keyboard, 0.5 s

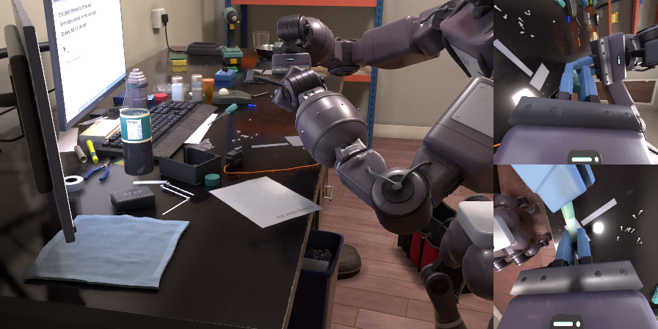R 112 368 1420, -4 89 -45, -97 7 21, 10. L 92 340 1357, -16 27 95, 45 -84 31, 12. Camera 1247, 0 37 93, 100 0 0

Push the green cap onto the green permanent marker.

R> d1 x10 L> z23
